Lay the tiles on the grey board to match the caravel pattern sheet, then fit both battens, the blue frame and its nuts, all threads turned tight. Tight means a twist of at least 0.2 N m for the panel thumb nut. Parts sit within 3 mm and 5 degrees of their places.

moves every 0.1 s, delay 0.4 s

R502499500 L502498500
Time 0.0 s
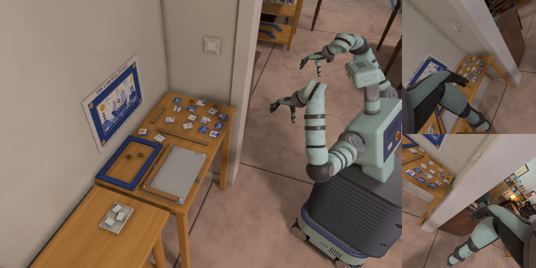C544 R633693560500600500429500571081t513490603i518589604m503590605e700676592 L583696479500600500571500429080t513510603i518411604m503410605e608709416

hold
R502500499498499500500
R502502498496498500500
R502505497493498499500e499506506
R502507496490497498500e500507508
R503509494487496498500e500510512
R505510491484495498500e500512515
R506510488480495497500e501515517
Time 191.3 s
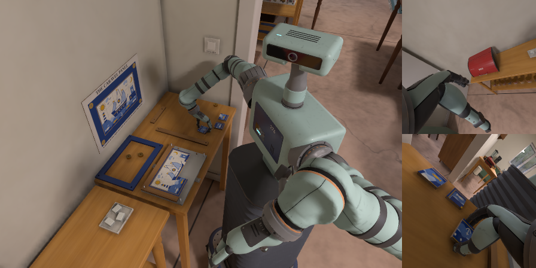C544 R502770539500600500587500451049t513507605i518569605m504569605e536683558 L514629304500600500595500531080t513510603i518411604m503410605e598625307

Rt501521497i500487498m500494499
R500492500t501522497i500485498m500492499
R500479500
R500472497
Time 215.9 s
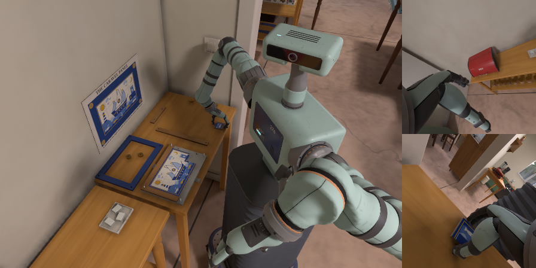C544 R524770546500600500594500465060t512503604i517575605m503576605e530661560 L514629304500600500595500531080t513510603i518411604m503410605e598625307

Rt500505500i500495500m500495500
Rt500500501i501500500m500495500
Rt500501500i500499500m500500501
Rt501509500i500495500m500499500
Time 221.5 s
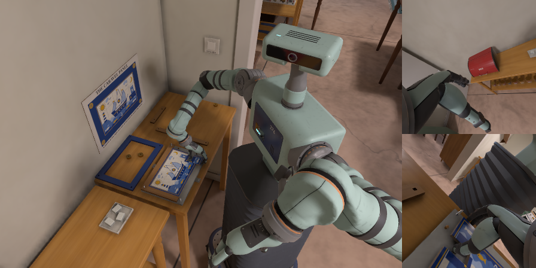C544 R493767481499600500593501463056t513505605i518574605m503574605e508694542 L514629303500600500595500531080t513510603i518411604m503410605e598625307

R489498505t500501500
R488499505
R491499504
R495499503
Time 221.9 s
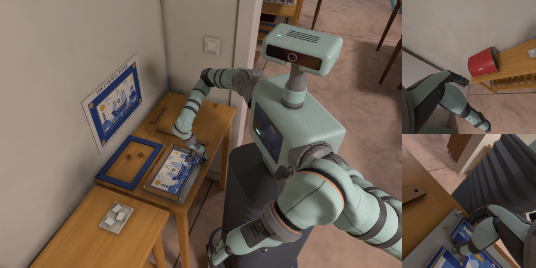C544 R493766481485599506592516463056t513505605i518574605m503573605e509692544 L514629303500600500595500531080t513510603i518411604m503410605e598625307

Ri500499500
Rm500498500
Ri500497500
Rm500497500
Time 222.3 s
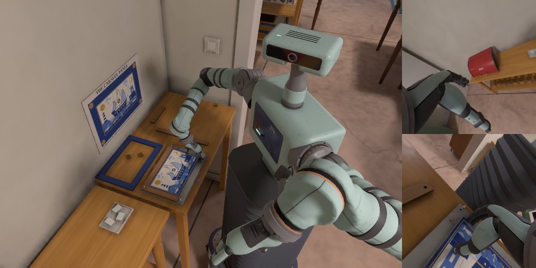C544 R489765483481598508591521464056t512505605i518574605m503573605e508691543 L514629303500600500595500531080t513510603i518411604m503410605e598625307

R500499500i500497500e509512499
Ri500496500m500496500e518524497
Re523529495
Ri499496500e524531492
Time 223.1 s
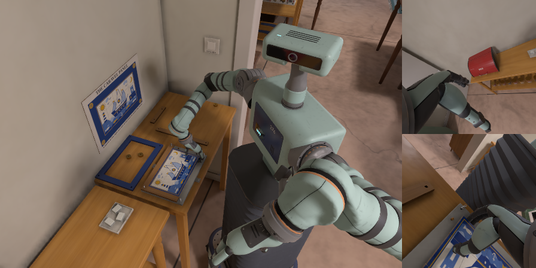C544 R488765483481598507591520464056t513506605i518574605m503574605e514699542 L514629303500600500595500531080t513510603i518411604m503410605e598625307

Rm501496500
Ri500496501
Rt500502500i500497501m500498500
R501499500t500504500i500499500m500499500
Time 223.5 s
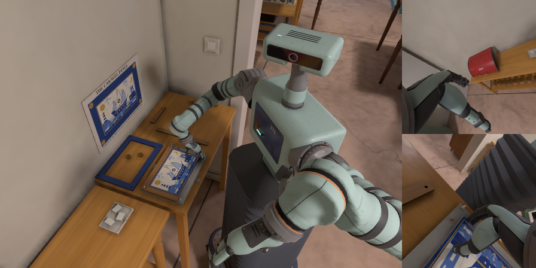C544 R488765483481598508591520464056t513506605i517574605m503574605e521709539 L515629303500600500595500531080t513510603i518411604m503410605e598625307

R503498500t500504500i500501500
R502491501498500495500t500504500i500502500m500499500
R499482501495500489500t500504500m500500499
R496480504495504488500t500504500m500501500
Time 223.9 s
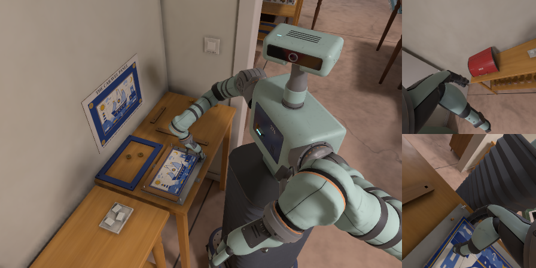C544 R488765483481598508591521464055t513507605i518574606m504574605e521709538 L515629303500600500595500531080t513510603i518411604m503410605e598625307

R494484509496509491500t500504500i500501500
R490489518496518494500t500501500i500499500m500499500
R485493526497526496500t500506499i500495500m500496500e516492514
R483497531499530498500t500501500i500497500m500496500e521495513
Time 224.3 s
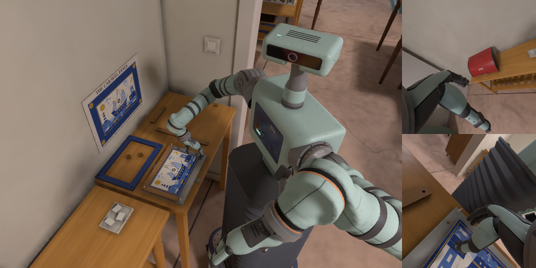C544 R488760483491600504592510462051t513511605i518576606m504573605e518706540 L514629303500600500595500531080t513510603i518411604m503410605e598625307

R483499531500532500500i500493500m500495500
R482499531501532501500t500499500i500491500m500495500
R481499531501532501500i500496500m500495500
R481499531500532500500i500496500m500495500
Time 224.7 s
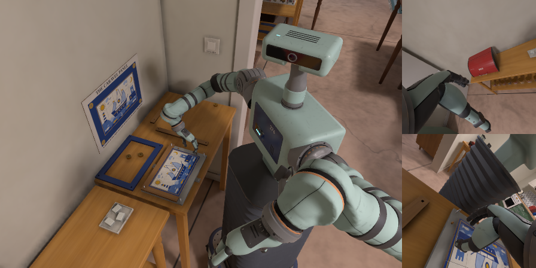C544 R483756492500600500576500436044t513516604i518573606m504572605e520700545 L514629303500600500595500531080t513510603i518411604m503410605e598625307

R482499531500532500500t500506499i500496499m500498499
R482499530501532501500t499500500i500498500m500499500e518502503
R482499530501532501500t500499500i500499500
R482499530500532501500
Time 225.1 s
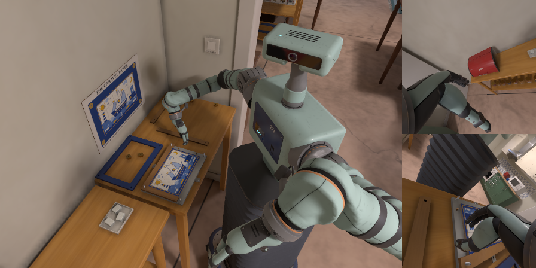C544 R475756505500600500537500407038t513515604i518566606m504566605e529698549 L514629304500600500595500531080t513510603i518411604m503410605e598625307

R482499531500532501500m500499500
R482499531501532500500
R482499530501532500500
R482499529501532501500
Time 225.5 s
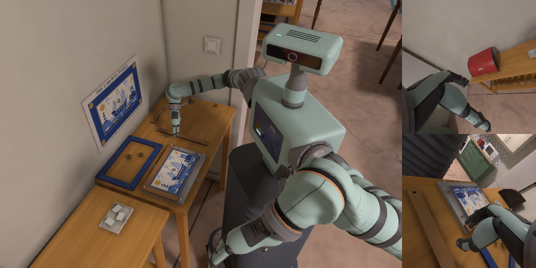C544 R467756519500600500488500401035t513516604i518564605m504564605e536698551 L514629304500600500595500531080t513510603i518411604m503410605e598625306

R482499529501532501500
R482499529500532501500
R481499530500533501500
R482499530501533500500
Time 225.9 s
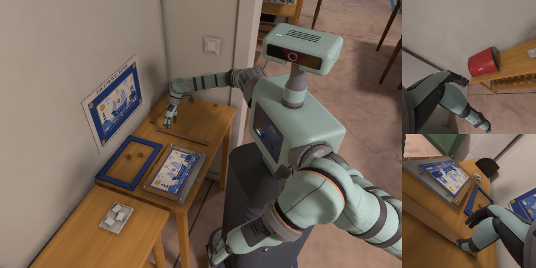C544 R459756533500600500443500418036t513515604i518563605m504564605e540698552 L514629304500600500595500531080t513510603i518411604m503410605e598625306

R482499529501532500500
R481499529501532501500e492502498
R481499529501532501500
R481500530501533500500
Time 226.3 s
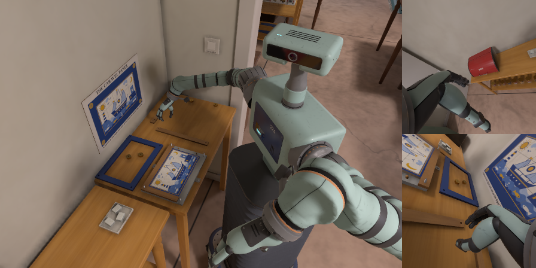C544 R450756546500600499411500455036t513515604i518563605m504564605e541697552 L514629304500600500595500531080t513510603i518411604m503410605e598625306

R481501529501532500500
R485503522501525501500
R490505515501517501500
R495507508501510500500
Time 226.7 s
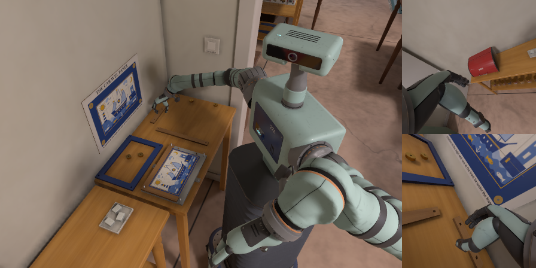C544 R442756560500600499400500502036t513515604i518563605m504564605e537697552 L514629304500600500595500531080t513510603i518411604m503410605e598625307

R498509501
R500507499
hold
R501499500501500500500
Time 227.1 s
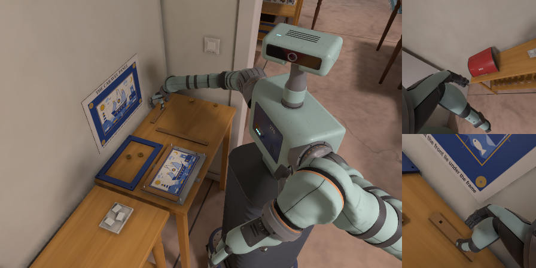C544 R437759569499600499406500535036t513515604i518563605m504564605e530699549 L514629304500600500595500531080t513510603i518411604m503410605e598625307

hold
hold
R500505499
R500511498
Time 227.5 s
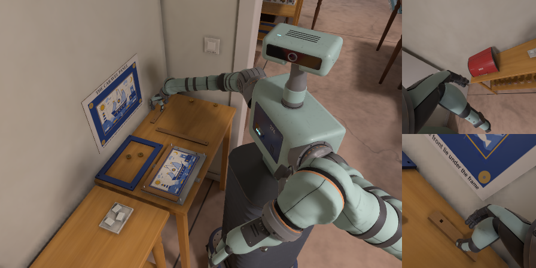C544 R436761569500600500407500536036t513515604i518563605m504564605e528701547 L514629304500600500595500531080t513510603i518411604m503410605e598625307

R501513498
R501513499
R500510500
R501507500
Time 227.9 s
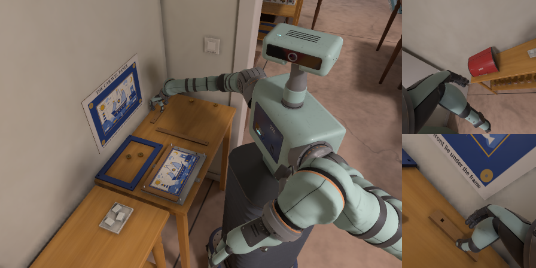C544 R436763569500600500407500537036t513515604i518563605m504564605e528702547 L514629304500600500595500531080t513510603i518411604m503410605e598625307

R501503500
hold
hold
Rt500502500i500497500m500497500
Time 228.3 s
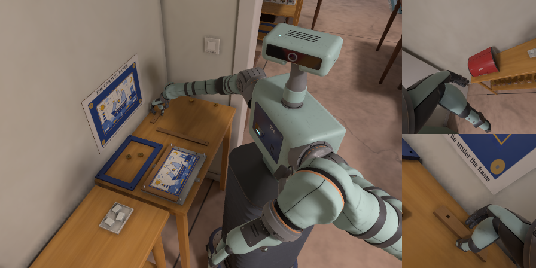C544 R436769569500600500407500536036t513515604i518563605m504564605e527704544 L514629304500600500595500531080t513510603i518411604m503410605e598625307

Rt500504500i500495500m500495500
Rt500504500i500495500
Rt500504500i500494500m500495500
Rt500504500i500494500m500495500
Ri500494500m500495500
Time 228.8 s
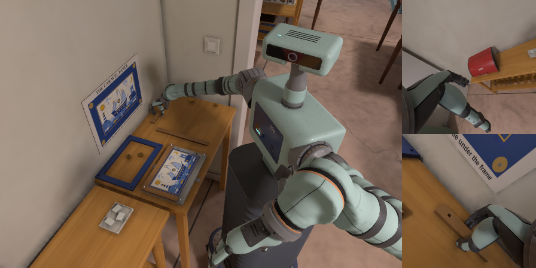C544 R436770569500600500407500536033t513516604i518562605m504562605e526704544 L514629304500600500595500531080t513510603i518411604m503410605e598625307

Rt500499500i500499500m500495500
Rt500502500i500497499m500500499
R501497500t500506499i500496499
R501486500
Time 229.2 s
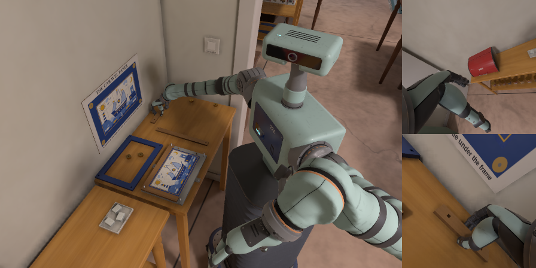C544 R436770569500600500407500536023t513520604i518556606m504556605e526704544 L514629304500600500595500531080t513510603i518411604m503410605e598625307

R501474499t500507499m500498500
R503468496500498500500t501506499i500496499
R505467493500495500500
R510476485500490500500
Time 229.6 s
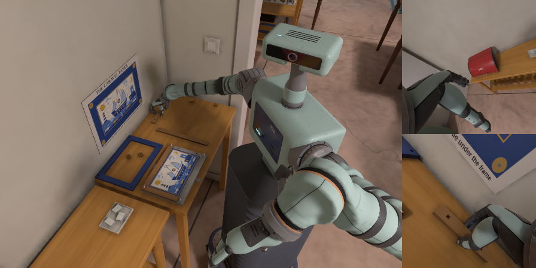C544 R436769569500600500407500536022t513520604i518554606m504556605e526704544 L514629304500600500595500531080t513510603i518411604m503410605e598625307

R516486476499485500500
R520493470499481500500
R522497466500479500500
R523499464499478500500e520496505
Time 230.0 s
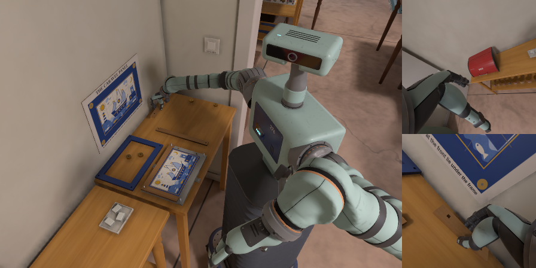C544 R438756566500600501405499531022t513521604i518554606m504555605e531699549 L514629304500600500595500531080t513510603i518411604m503410605e598625307

R524499463499478499500e518496504
R524499464499478499500
R523499464499477499500
R523500464499477500500
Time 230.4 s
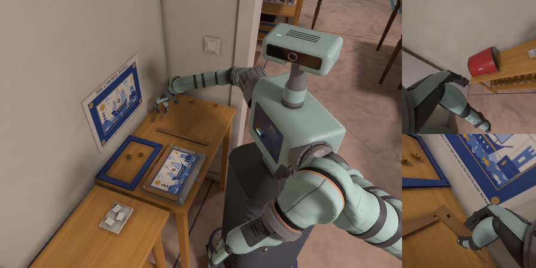C544 R445754555499600501400499508022t513521604i518554606m504555605e540696553 L514629304500600500595500531080t513510603i518411604m503410605e598625307

R524500464499477500500
R523499464499478499500
R523499464499478499500e505498501
R523499463499477500500
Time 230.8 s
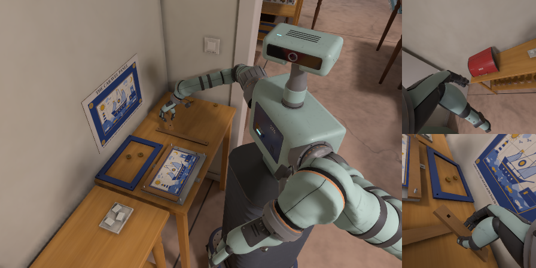C544 R455754539500600501403500474022t513521604i518554606m504555605e547693555 L514629304500600500595500531080t513510603i518411604m503410605e598625307

R523499463499477500500
R523499464499478499500
R523499465499478499500
R523501464500477500500
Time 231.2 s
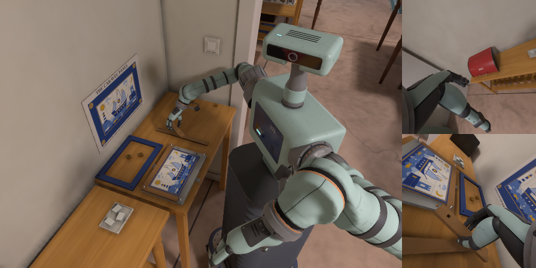C544 R466754521500600501420500441022t513521604i518554606m504555605e551692556 L514629304500600500595500531080t513510603i518411604m503410605e598625307

R521503465499478500500e493507497
R516506474499484499500e494509496
R510508484499490499500
R505512493
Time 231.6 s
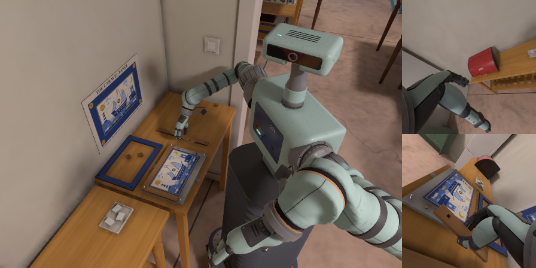C544 R476754505500600501444500417022t513521604i518554606m504555605e550691556 L514629304500600500595500531080t513510603i518411604m503410605e598625307

R502514498500498500500
R501509500
hold
hold
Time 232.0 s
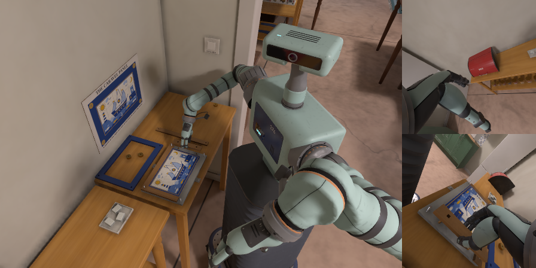C544 R481758496500600500462500407022t513521604i518554606m504555605e548694554 L514629303500600500595500531080t513510603i518411604m503410605e598625307

hold
R500499501500501502500
R501500503500502503500
R501501503
R501502501
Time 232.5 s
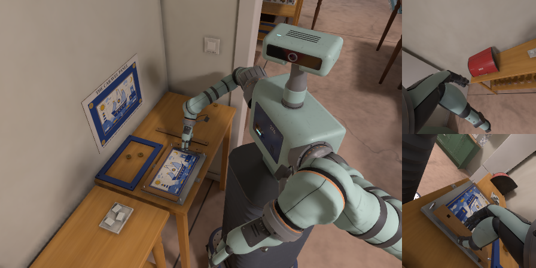C544 R482762495500600500463500407022t513521604i518554606m504555605e548697553 L514629304500600500595500531080t513510603i518411604m503410605e598625307

R500502500
R500502500
R500502500
R500502500
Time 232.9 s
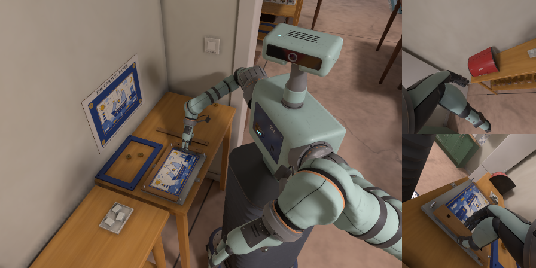C544 R482762496497600500462499408022t513521604i518554606m504555605e550697553 L514629304500600500595500531080t513510603i518411604m503410605e598625307

hold
hold
hold
R500497498500501500500
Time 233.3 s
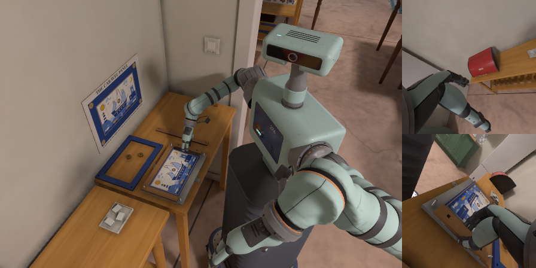C544 R482763496497600500462499408022t513521604i518554606m504555605e550698552 L514629304500600500595500531080t513510603i518411604m503410605e598625307

R500495496
R500495497
hold
R500500500
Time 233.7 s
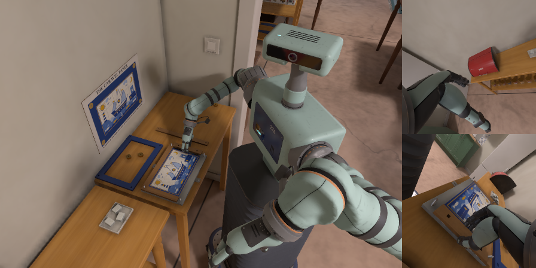C544 R482764496497600500461499408022t513521604i518554606m504555605e550698552 L514629304500600500595500531080t513510603i518411604m503410605e598625307

R500503500
R500503500
R500502500
hold
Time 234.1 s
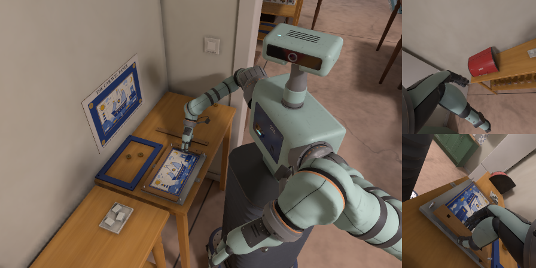C544 R481763495497600500461499408022t513521604i518554606m504555605e549698552 L514629304500600500595500531080t513510603i518411604m503410605e598625307

hold
R501499501t501504499i499497499
Rt500501500i500499500m500499500
Rt500499500i500501500m500501500
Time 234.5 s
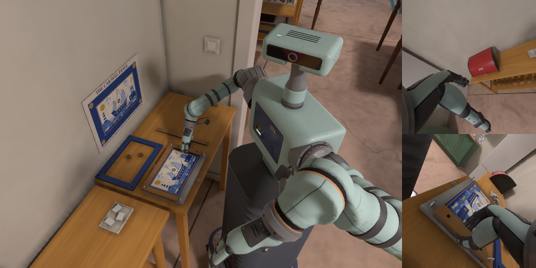C544 R481765495497600500461499408022t513521604i518554606m504555605e549699552 L514629304500600500595500531080t513510603i518411604m503410605e598625307

Rt500499500m500502500
Rt500498500i500502500m500503500
Rt500498500i500503500m500503500
Rt500495500i500508500m500506500
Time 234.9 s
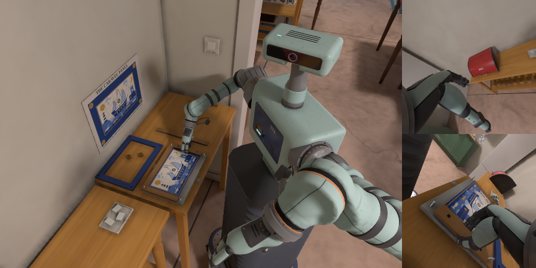C544 R481765495497600500461499408023t513520605i518555606m504555605e549699552 L514629303500600500595500531080t513510603i518411604m503410605e598625307

Rt500498500i500509500
Ri500508500
R500499500i500505499
Ri500500499
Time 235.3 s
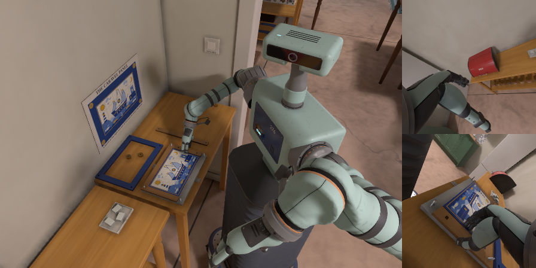C544 R482765495497600500461499408028t513518605i518557606m504559605e549699552 L514629304500600500595500531080t513510603i518411604m503410605e598625307

Ri500498500
Ri500497501
hold
Ri500499500
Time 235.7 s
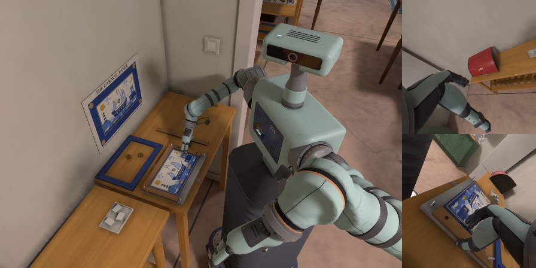C544 R481765495497600500461499408036t513516605i518566605m504563605e549699552 L514629304500600500595500531080t513510603i518411604m503410605e598625307

R500497500t500499500m500501500
R500489500500500499500
R500481502500500498500i500501500
R499481506500500498500
R497486512e499490505
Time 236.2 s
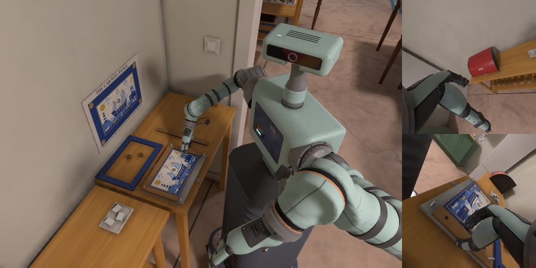C544 R481765495497600500461499408035t513516605i518563606m504563605e549699552 L514629303500600500595500531080t513510603i518411604m503410605e598625307

R491491529e501490505
R486495545e501487506
R485499553500499499500e499491504
R485501553
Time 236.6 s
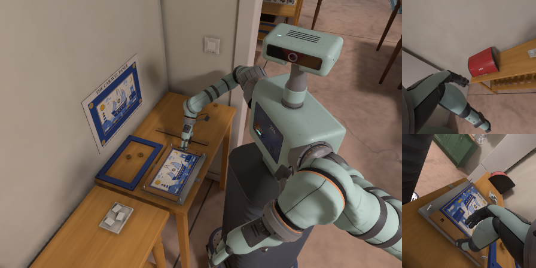C544 R481759496500600500461500408036t513515605i518563605m504564605e548694554 L514629304500600500595500531080t513510603i518411604m503410605e598625307

R489503538
R493505521
R497508509
R500509502
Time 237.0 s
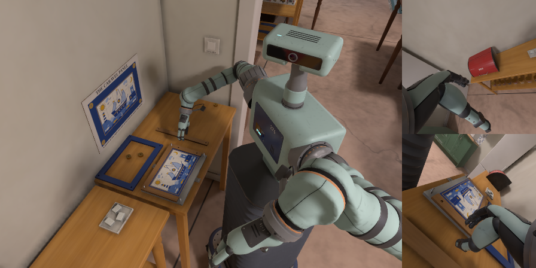C544 R476757513500600500461500408036t513515605i518564605m504564605e548690556 L515629304500600500595500531080t513510603i518411604m503410605e598625307

R501506500
hold
hold
hold
